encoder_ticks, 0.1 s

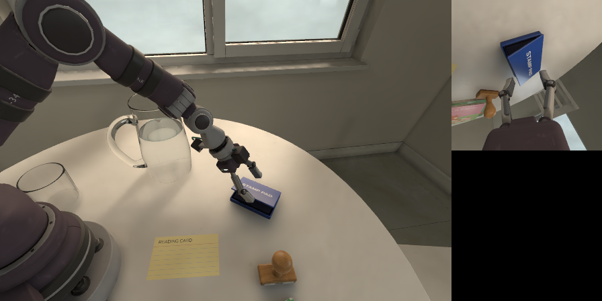R joints 16 48 3 98 23 8 55, 323 -171 64, 30 -45 -84, 95 25 21, 49. Camera 68 -290 395, 61 45 -65, 60 -80 0
2234,2591,2082,3163,2315,2135,2675,49

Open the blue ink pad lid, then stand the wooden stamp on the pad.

2300,2526,2101,3344,2239,1927,2750,35
